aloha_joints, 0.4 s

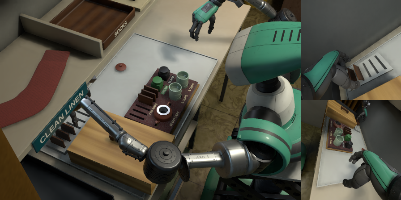R joints -7 80 60 121 116 -89 -23, 412 -322 958, 0 0 -100, 58 82 0, 62, tips 15 8 124, 24 85 125, 6 85 125, -10 40 66, -22 39 59. L joints 122 39 -95 62 86 -63 20, 755 259 902, -1 -1 -100, -100 9 1, 50, tips 15 -2 124, 15 -91 125, 6 -43 74, -10 -40 66, -21 -39 59. Torso joints 103. Base. Camera 202 840 1866, 24 -61 -76, -93 -36 0
[2.132, 0.681, -1.657, 1.075, 1.501, -1.096, 0.348, 0.52, 0.015, -0.002, 0.124, 0.015, -0.091, 0.125, 0.006, -0.043, 0.074, -0.010, -0.040, 0.066, -0.021, -0.039, 0.059, -0.126, 1.404, 1.046, 2.106, 2.033, -1.551, -0.406, 0.64, 0.015, 0.008, 0.124, 0.024, 0.085, 0.125, 0.006, 0.085, 0.125, -0.010, 0.040, 0.066, -0.022, 0.039, 0.059, 0.103, 0.000, 0.000, 0.000]

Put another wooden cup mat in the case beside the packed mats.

[2.144, 0.691, -1.699, 1.103, 1.499, -1.061, 0.379, 0.52, 0.015, -0.001, 0.124, 0.015, -0.092, 0.125, 0.006, -0.043, 0.074, -0.010, -0.040, 0.065, -0.021, -0.039, 0.059, -0.124, 1.406, 1.048, 2.104, 2.035, -1.553, -0.404, 0.64, 0.015, 0.008, 0.124, 0.024, 0.085, 0.125, 0.006, 0.085, 0.125, -0.010, 0.040, 0.066, -0.021, 0.040, 0.059, 0.102, 0.000, 0.000, 0.000]
